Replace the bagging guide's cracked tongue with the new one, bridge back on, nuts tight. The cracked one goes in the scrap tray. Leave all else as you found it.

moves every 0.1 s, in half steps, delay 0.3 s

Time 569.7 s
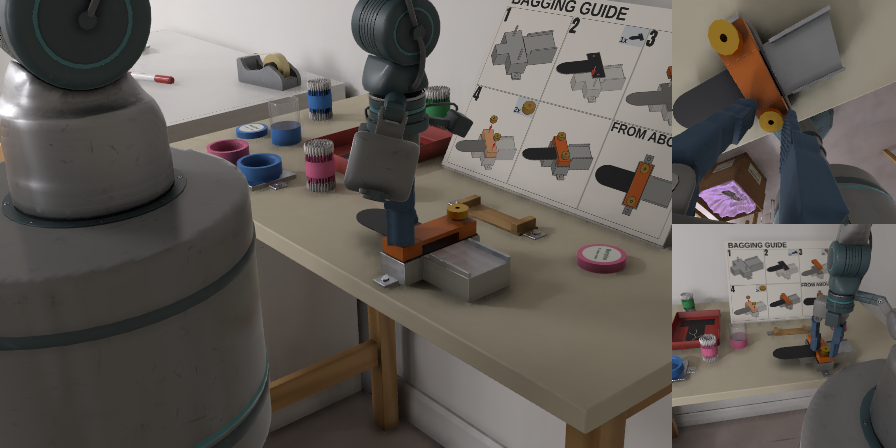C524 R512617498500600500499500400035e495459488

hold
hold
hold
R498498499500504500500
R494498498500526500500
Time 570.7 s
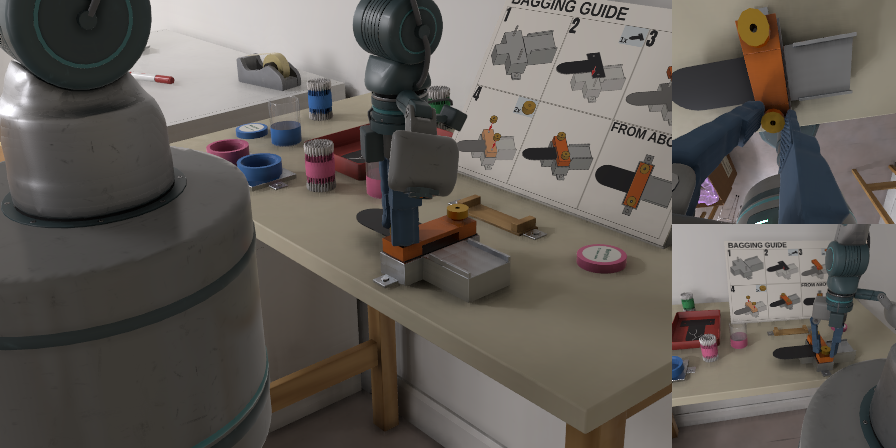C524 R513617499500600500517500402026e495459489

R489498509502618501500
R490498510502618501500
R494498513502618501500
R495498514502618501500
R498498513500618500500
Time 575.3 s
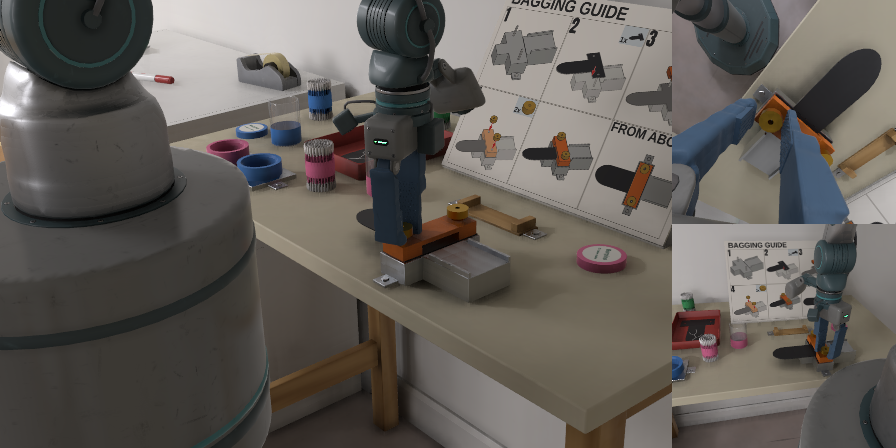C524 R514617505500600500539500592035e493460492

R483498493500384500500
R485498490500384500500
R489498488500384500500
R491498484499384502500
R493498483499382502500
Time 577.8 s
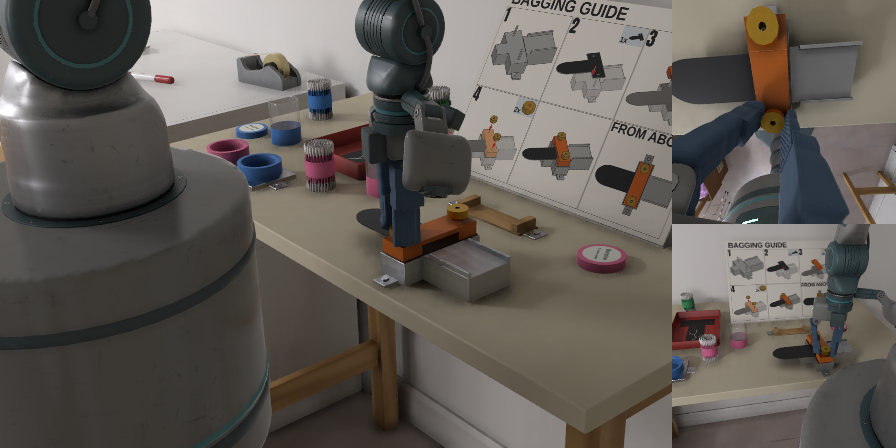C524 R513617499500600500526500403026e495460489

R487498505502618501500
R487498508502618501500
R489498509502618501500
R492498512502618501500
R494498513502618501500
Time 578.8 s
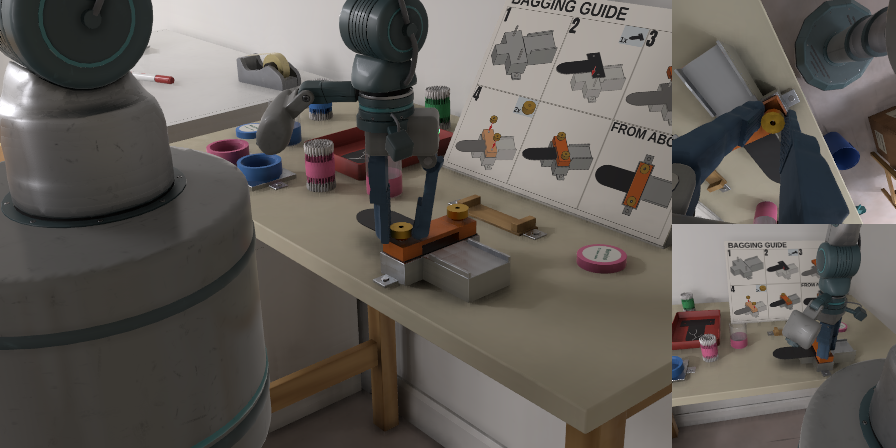C524 R509617503500600499403500526026e493460492

R511498505501616498500
R512498504501616498500
R512498501501616498500
R512498496499616497500
R511498495499616497500
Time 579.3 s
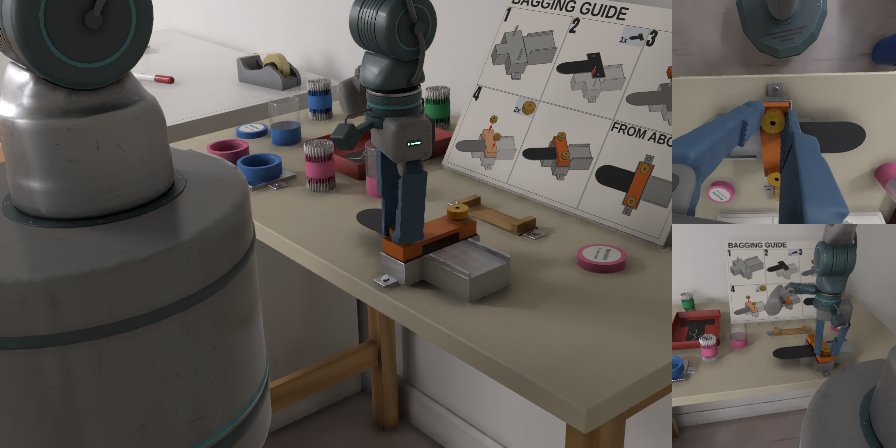C524 R512617505499600500481500598026e493460493

R508498491499616497500
R508498488498616499500
R505498486498616499500
R502498487498616499500
R500498486498616499500
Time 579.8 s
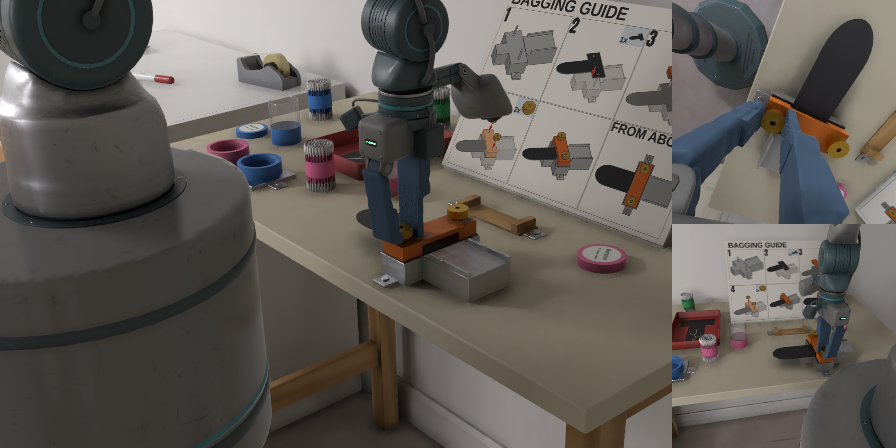C524 R515617504499600501579500561026e494461491

R496498485497616501500
R494498488497604501500
R494498491497580501500
R495498494499550502500
R497498498499522502500
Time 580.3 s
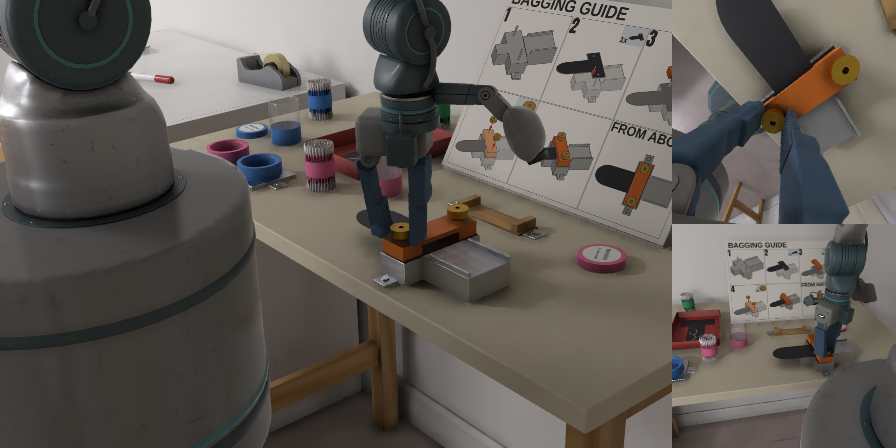C524 R515617501500600501591500458026e495460489

hold
R498498499
hold
hold
R498498499500500500510
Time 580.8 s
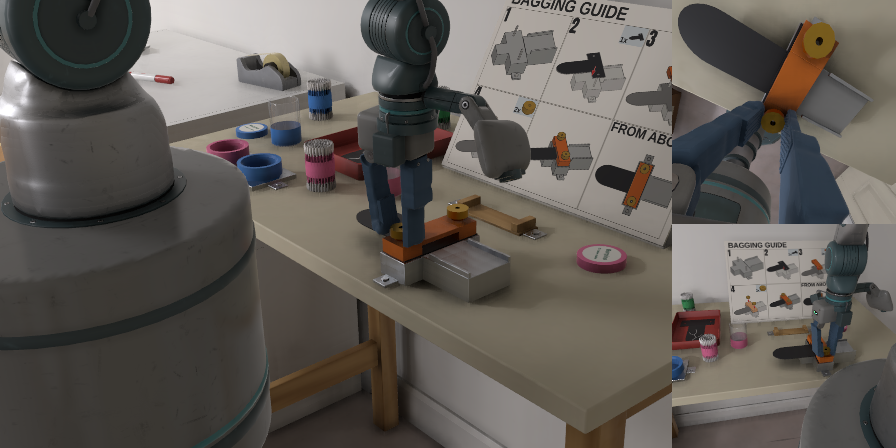C524 R515617500500600500574500432026e496460489

R498498499500500500509
hold
hold
R498496499500496500500
R502496501500476500500
R505496503500450500500
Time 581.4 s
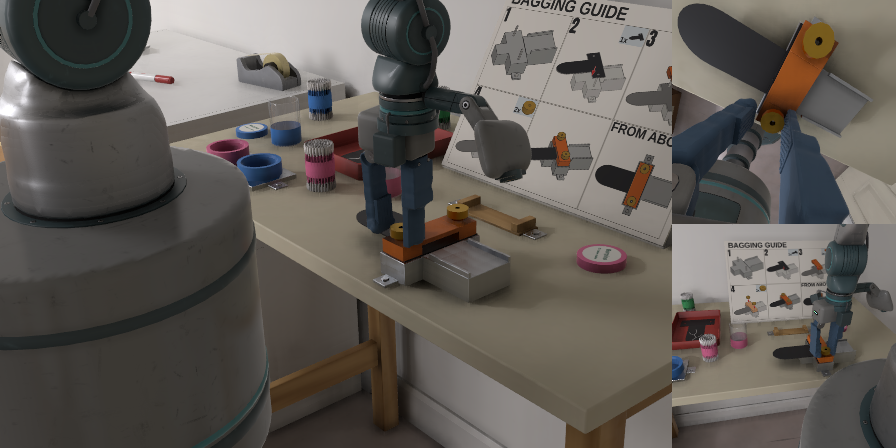C524 R515617500500600500574500432035e496460489

R504496508500418500500
R504496512501394498500
R500498514501384498500
R497498515500384500500
R494498515500384500500
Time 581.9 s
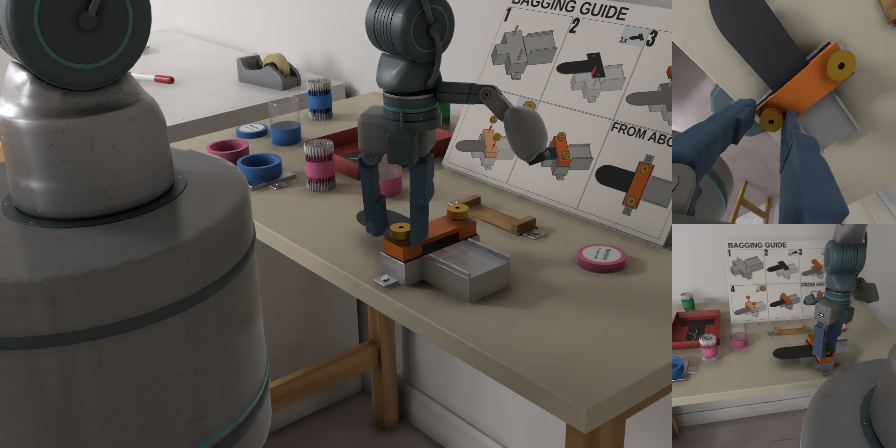C524 R516617501500600500596500473035e495460489

R488498514502382501500
R486498510502382501500
R485498507500384500500
R484498506500384500500
R482496502502384501500
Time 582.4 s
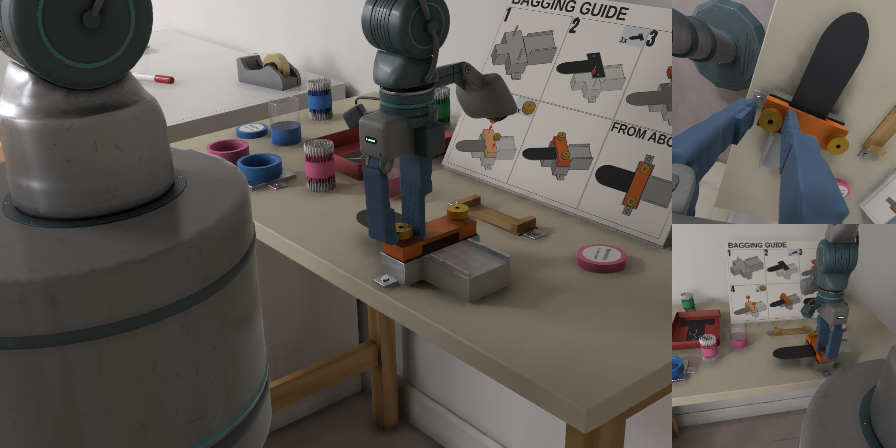C524 R515617505500600500567501574035e494461492

R482496497502382501500
R485498494502382501500
R484500491500382500500
R486498488500384500500
R489498488500384500500
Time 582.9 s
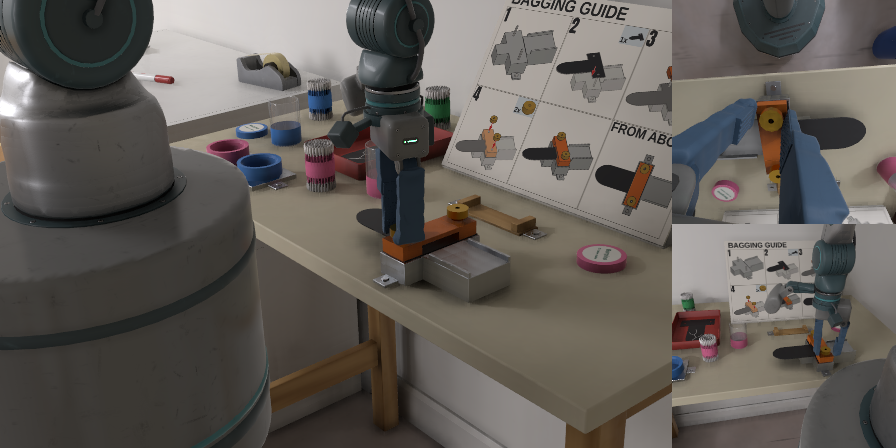C524 R511617505500600500464500593035e492460493

R491498484499382502500
R495498482499382502500
R500498483500382500500
R504498483500382500500
R506498485500382500500
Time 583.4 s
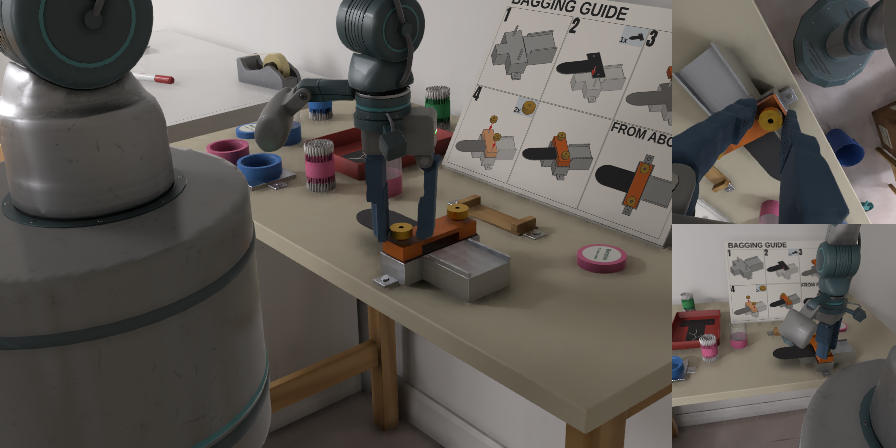C524 R508617502500600500400500509035e492459492

R509498487500384500500
R510498490498384499500
R512498494498382499500
R514500497500386500500
R512500501500408500500
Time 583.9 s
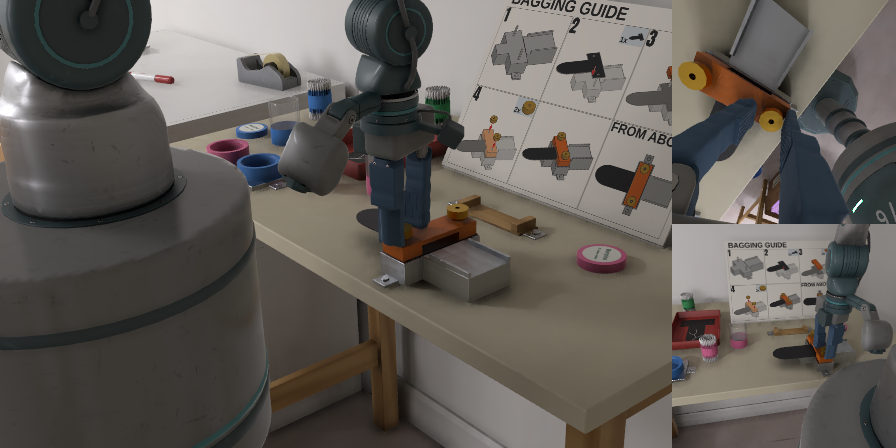C524 R510617499499600500447500415035e494459489

R506498502501434498480
R501496503501464498500
hold
hold
R498498499500506500500
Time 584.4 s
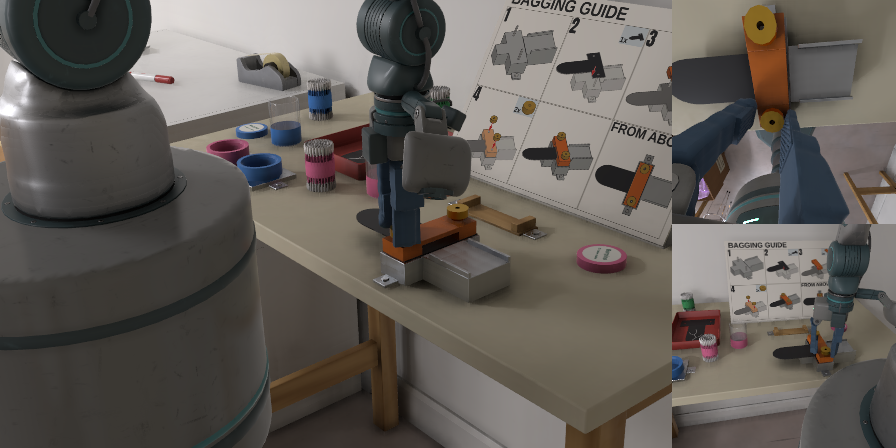C524 R513617498499600500528500404033e495460488

R496498499500526500500
R493498500501552498500
R490498500501582498500
R487498501500604500500
R488498504502614501500
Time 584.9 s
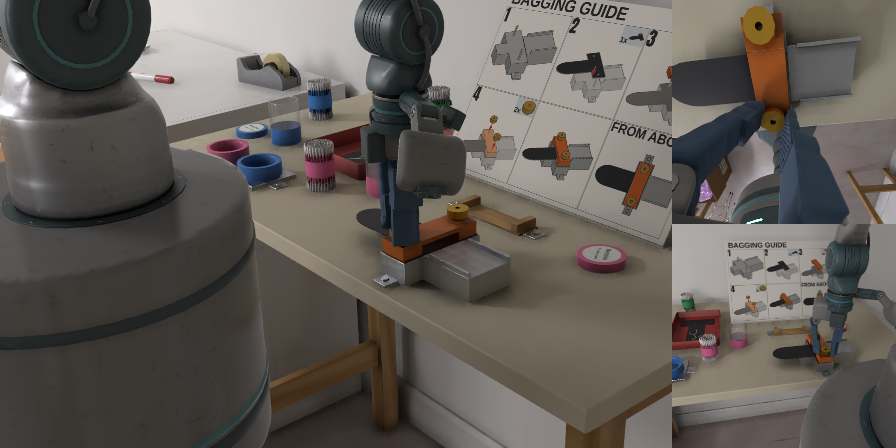C524 R513617499500600500517500401026e495460489

R488498506502618501500
R489498509502618501500
R490498510502618501500
R494498513502618501500
R496498512502618501500
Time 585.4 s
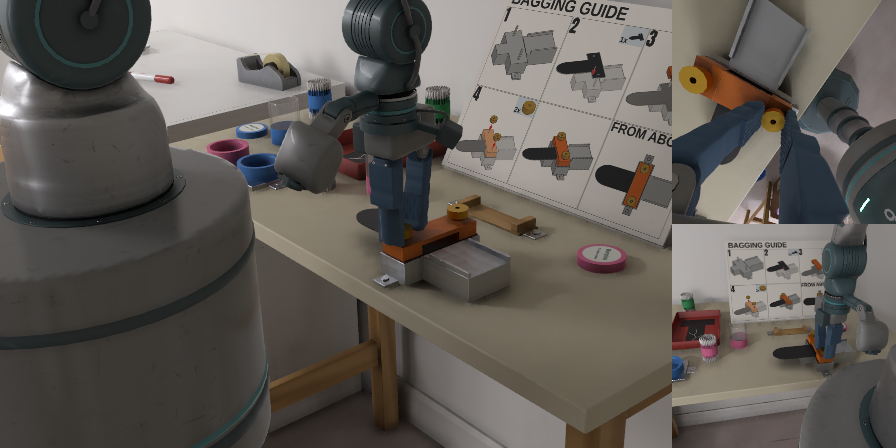C524 R510617500500600499426500432026e494459490

R499498512501618498500
R502498511501618498500
R505498511501618498500
R506498509501616498500
R508498506501616498500
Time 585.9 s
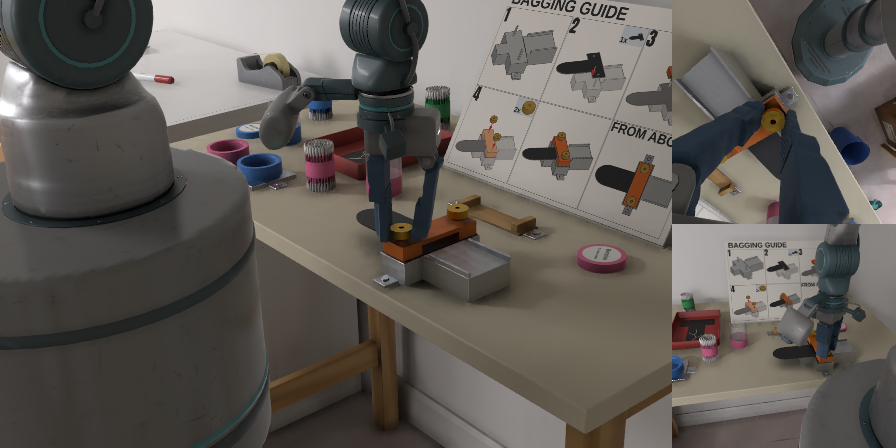C524 R509617503500600499407500536026e492460492

R509498504501616498500
R512498501501616498500
R511498498499616497500
R511498495499616497500
R509498494498616499500
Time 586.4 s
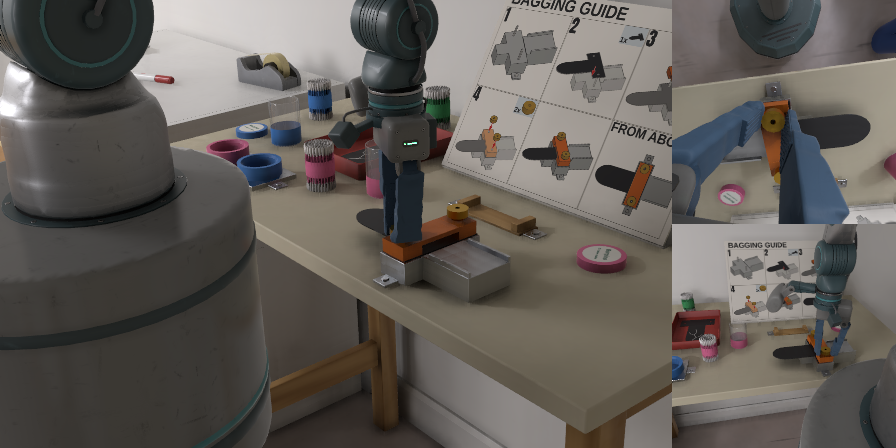C524 R512617505499600500491500600026e493460493

R507498490498616499500
R505498489498616499500
R504498488498618499500
R499498487498618499500
R497498486497616501500
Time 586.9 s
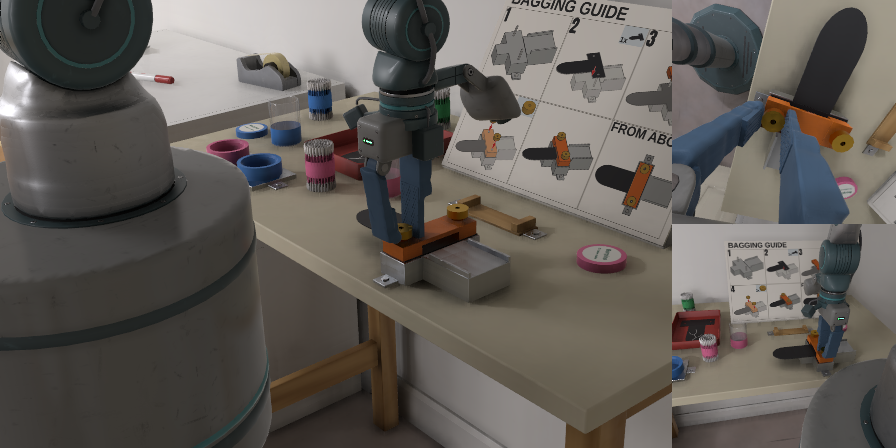C524 R515617504500600501585500553026e494461491

R495498487497612501500
R494498491499592502500
R495498494499566502500
R495498497499536502500
R498498499
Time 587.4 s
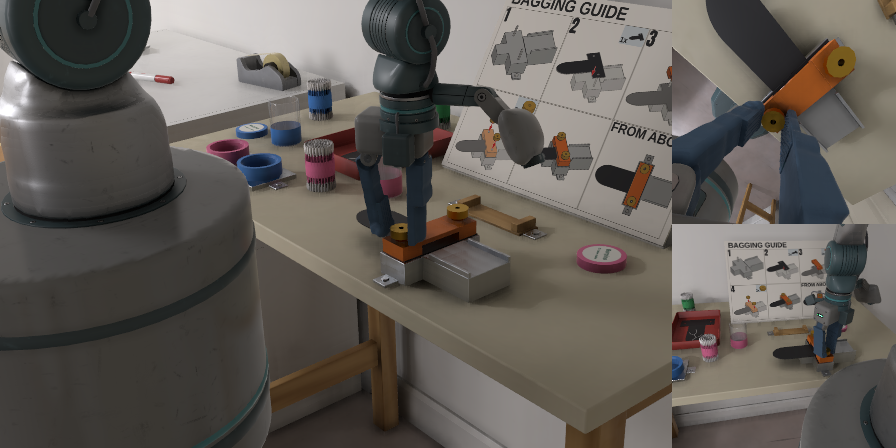C524 R515617500500600501587500451026e495460489

hold
R498498499500500500500
hold
hold
R500498500500500500510
R500498500500500500509
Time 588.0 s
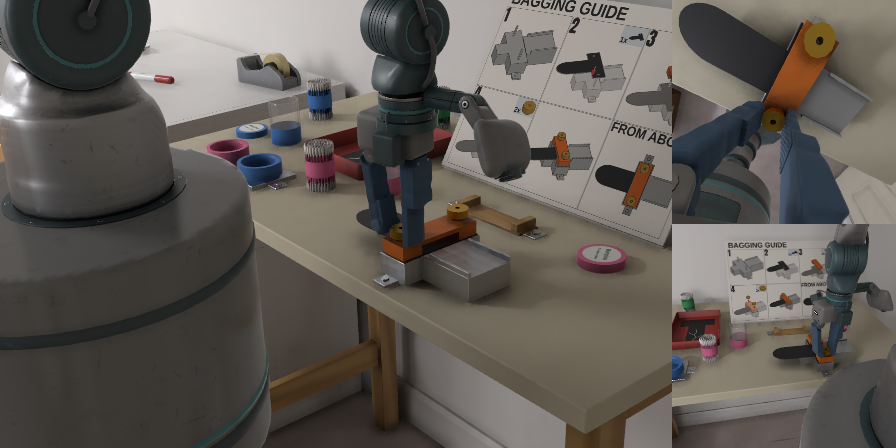C524 R515617500500600500574500433026e495460489

hold
hold
R497498498500496500500
R500498500500478500500
R503496502500456500500
R505496506500428500500
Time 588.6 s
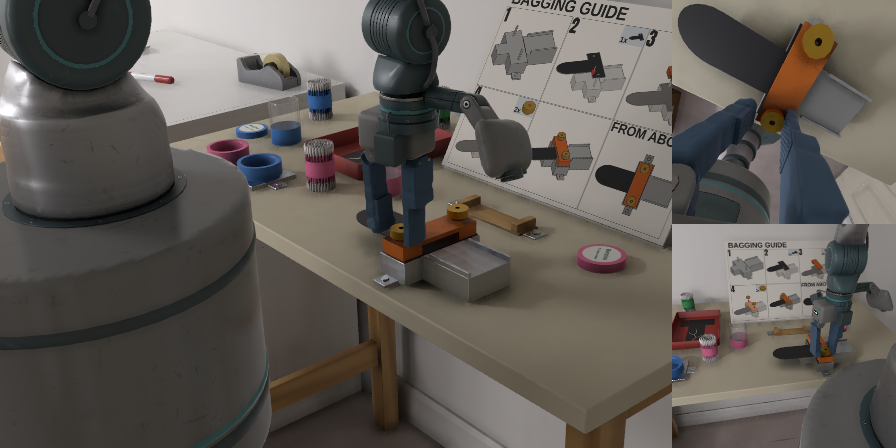C524 R515617500500600500574500433035e495460489

R505496511501406498500
R501498513501398498500
R497498515500396500500
R495498514500396500500
R494498513500396500500
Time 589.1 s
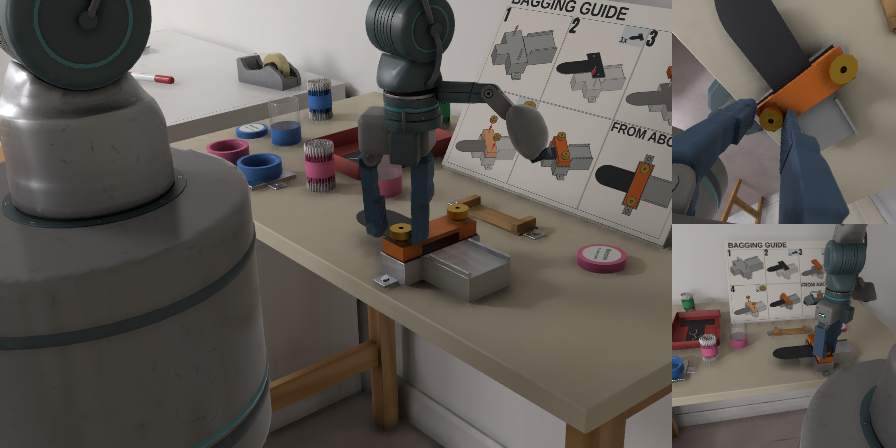C524 R516617501500600500597500478035e495460489

R490498510502396501500
R486498510502396501500
R485498507502396501500
R485498504500396500500
R484498501500398500500
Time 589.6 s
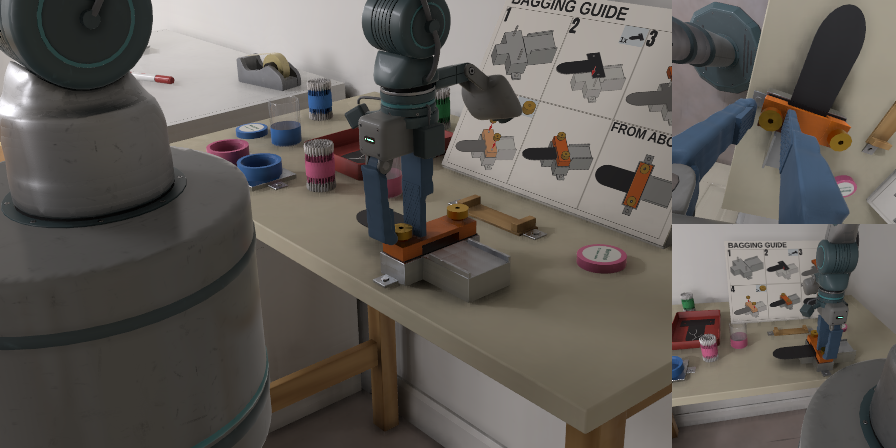C524 R515617505500600499572500569035e494461492

R484498499502398501500
R485498497502396501500
R486498495500400500500
R488498492500418500500
R494498491500440500480
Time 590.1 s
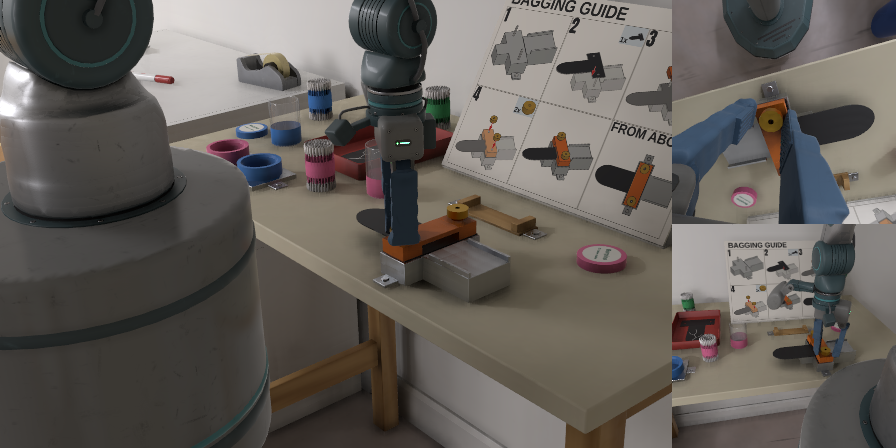C524 R512617506500600499493501600035e493460493

R499498494500468500500
hold
hold
hold
hold
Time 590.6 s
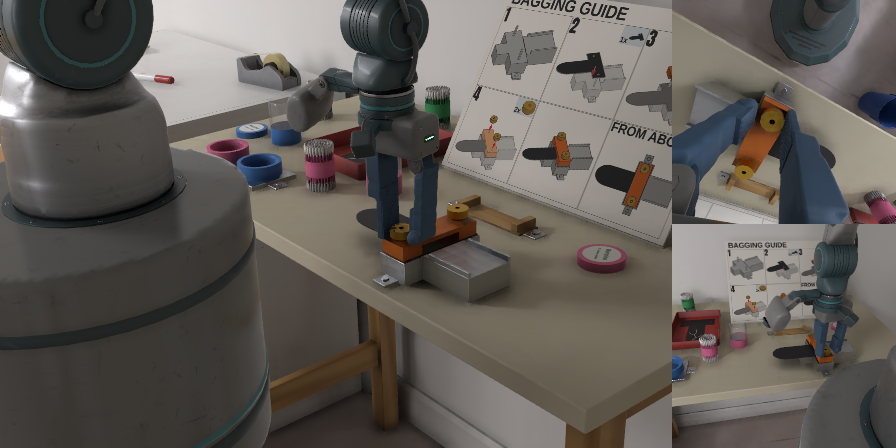C524 R510617504500600500426500567029e492460493

R497498501500504500500
R499498502500524500500
R502498501500550500500
R505498503500580500500
R508498503500604500500
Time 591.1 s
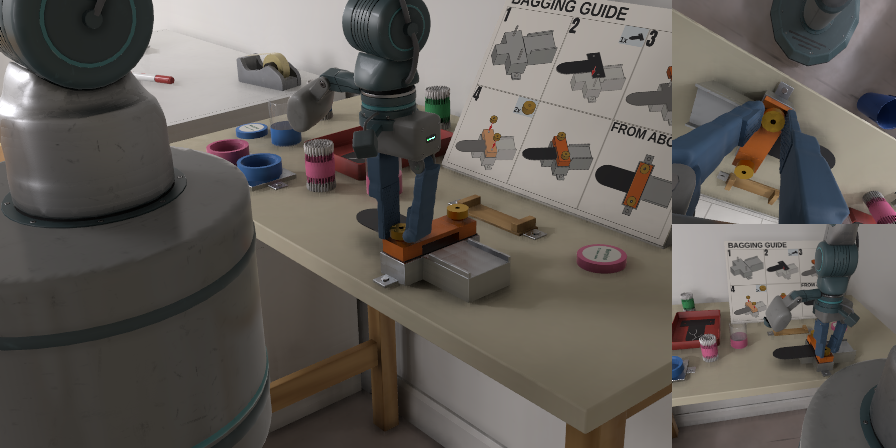C524 R510617504500600500426500568026e492460493

R511498502500614500500
R510498500500614500500
R509498497498612499500
R509498494498612499500
R507498493498614499500
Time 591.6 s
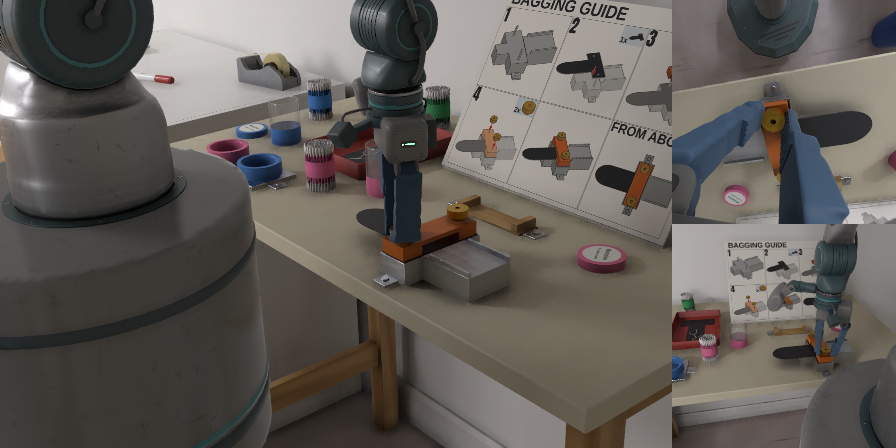C524 R512617505499600500495500600026e493460492

R507498490498614499500
R504498488498614499500
R501498488497610501500
R500498490497588501500
R497498493499568502500
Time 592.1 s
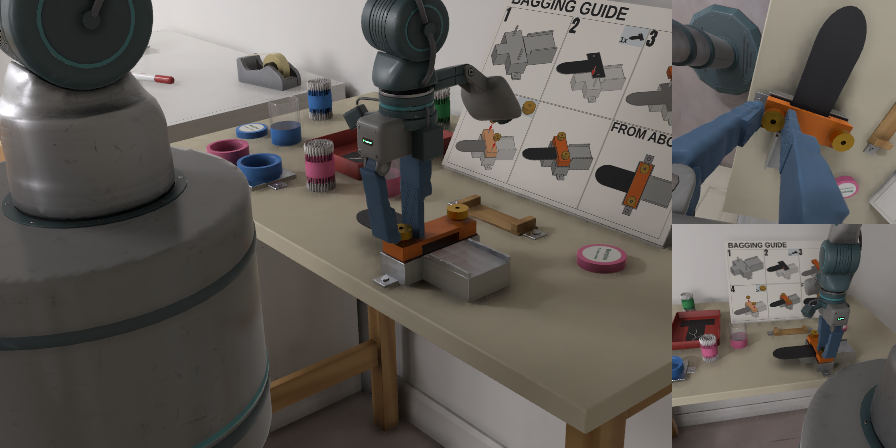C524 R515617503500600501585500552026e495461491

R496498495500554500500
R496498495500546500500
R496498495499544502500
R496498495499540502500
R496498495500524500500
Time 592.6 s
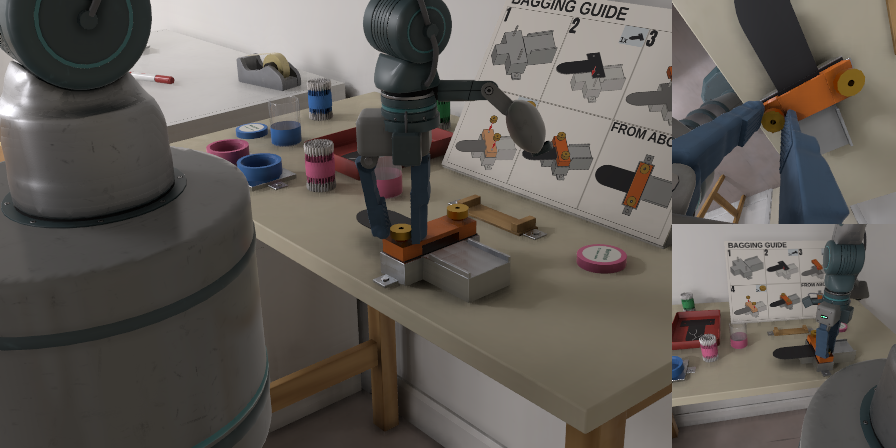C524 R516617501500600501598500479026e495460489

R497498498500510500500
hold
hold
hold
hold
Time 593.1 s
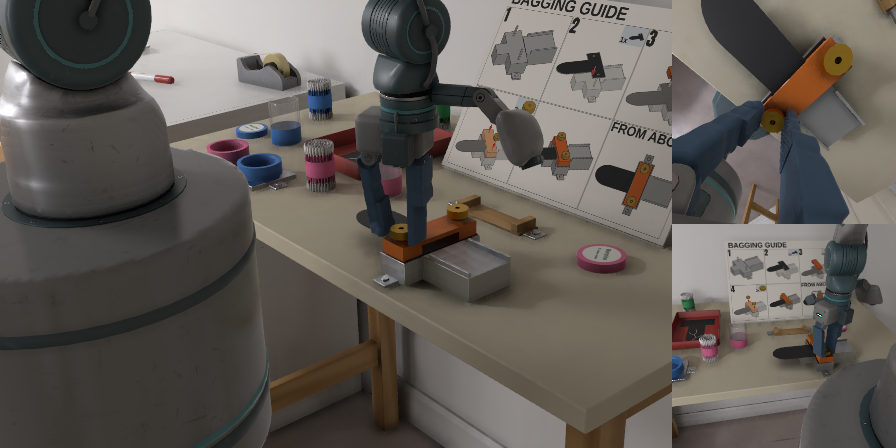C524 R515617500500600500589500455027e495460489

R497498498
hold
hold
R497498498500500500510
hold
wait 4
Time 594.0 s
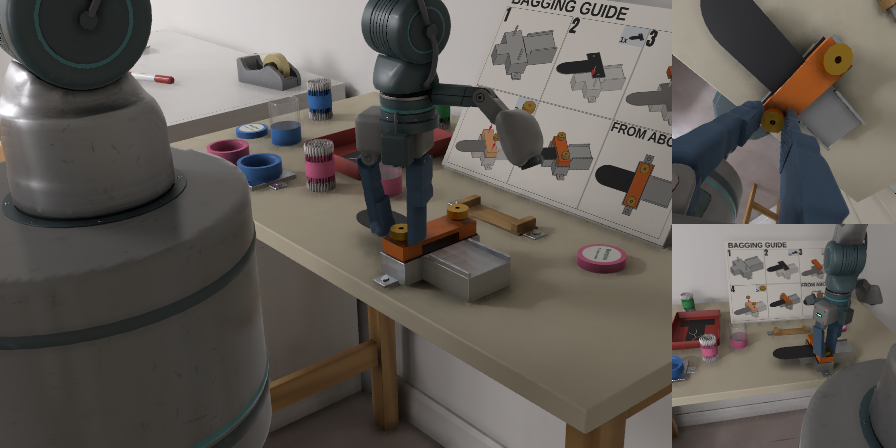C524 R515617500500600500589500455031e495460489

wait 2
R499486497
R502474497
R501466498
R500462500
R500452500500494500500
R498442499500486500540
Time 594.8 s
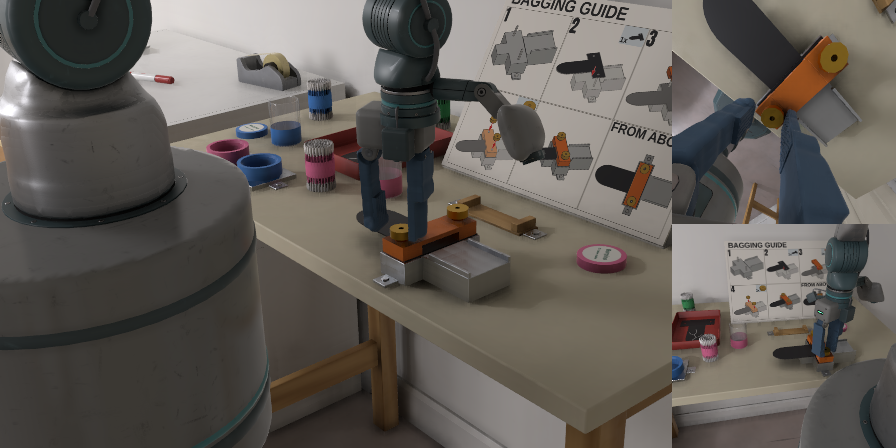C524 R516615500500600500589500455037e494458488

R497436501500474500540
R496432502500464500540
R496426502500454500540
R496424499499450502522
R497442501500460500500
